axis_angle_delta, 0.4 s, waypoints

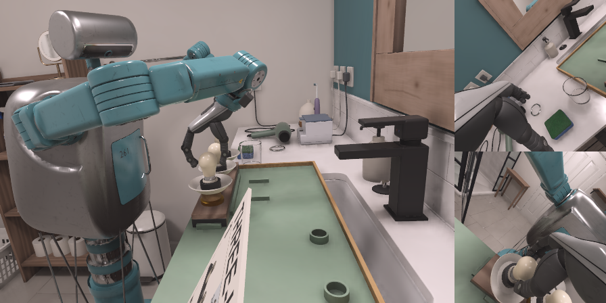R 424 -177 156, 0 1 -100, -100 2 0, 53, tips 15 13 125, 23 80 125, 6 81 126. L 428 333 226, 0 0 -100, -100 0 0, 96, tips 15 12 123, 21 -106 124, 4 -106 125. Base. Camera 567 -836 368, -14 95 -28, 99 11 -9

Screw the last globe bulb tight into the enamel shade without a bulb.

right position: 0.1 0.0 0.1; rotation: -0.01 -0.01 1.00 45.8; gripper: 5.2; thumb: 0.0 0.0 0.0; index: 0.0 0.0 0.0; middle: 0.0 0.0 0.0
left position: 0.0 0.0 0.0
